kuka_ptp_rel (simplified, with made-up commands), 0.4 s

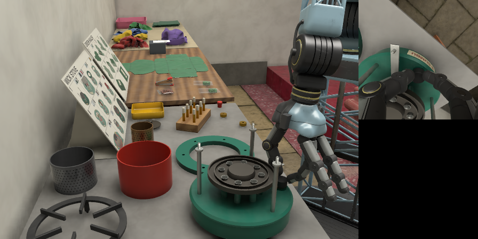R joints -3 34 7 125 -34 18 -42, 614 67 96, 14 -8 -99, 11 99 -6, 14, tips 0 -19 176, 30 124 157, 0 18 178, -30 125 157. Torso joints 507. Base. Camera 1301 381 540, -66 -64 -39, -68 73 -3

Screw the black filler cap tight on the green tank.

PTP_REL {A1 -7.10, A2 0.06, A3 -7.78, A4 -0.53, A5 14.99, A6 -1.91, A7 25.50}
GRIP(13.2)
